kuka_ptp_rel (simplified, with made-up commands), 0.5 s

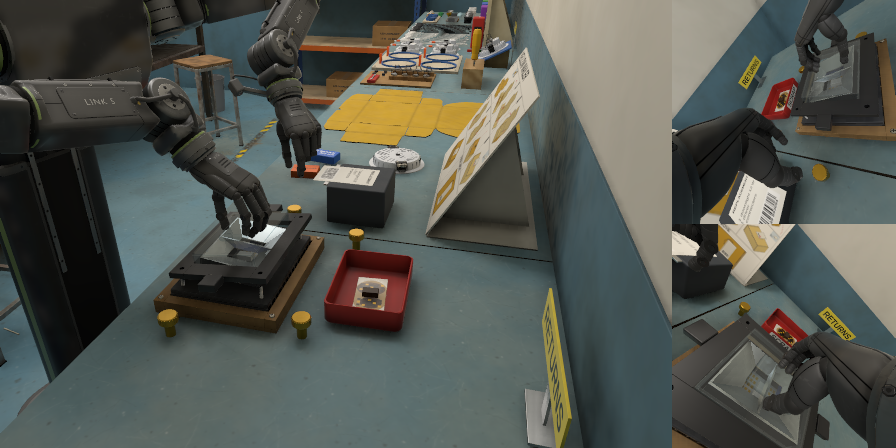R joints 89 38 -105 125 40 -70 86, 463 -52 96, 4 2 -100, 97 24 5, 38, tips 12 9 105, 17 60 103, 3 60 104, -11 61 102, -24 59 92. L joints 111 54 -125 132 52 -46 64, 436 132 118, 0 0 -100, -86 51 0, 22, tips 13 -16 105, 13 -63 105, 5 -37 62, -8 -34 56, -18 -33 50. Torso joints 664. Base. Camera 929 -600 473, -43 77 -47, 87 49 -1

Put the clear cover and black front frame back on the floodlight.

R: PTP_REL {A1 -0.33, A2 0.12, A3 -0.10, A4 0.48, A5 -0.72, A6 -0.27, A7 0.41}
R: GRIP(23.2)
R: SET_index({index_x 0.2, index_y 1.2, index_z 0.2})
R: SET_ring({ring_x -0.1, ring_y -4.0, ring_z -0.1})
L: PTP_REL {A1 0.16, A2 0.28, A3 0.06, A4 0.65, A5 -0.32, A6 -0.39, A7 0.34}
L: GRIP(21.6)
